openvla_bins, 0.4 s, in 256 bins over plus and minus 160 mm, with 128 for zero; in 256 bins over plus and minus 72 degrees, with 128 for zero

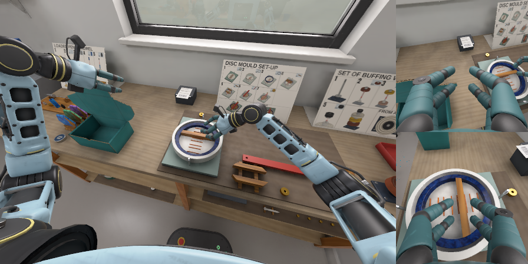R 42 -10 600, -68 25 69, 36 -71 61, 28, tips 19 -22 131, 19 22 131, -19 23 131, -19 -23 131. L -291 -170 459, 35 -10 93, 89 35 -30, 24, tips 19 20 131, 19 -20 131, -19 -20 131, -19 20 131. Base. Camera 558, 0 -65 -76

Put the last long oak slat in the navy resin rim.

209 151 108 127 145 147 65 128 128 128 128 128 128 128 128 128 128 128 128 129 128 128 128 128 128 54 128 128 128 128 128 128 128 128 128 128 128 128 128 128 128
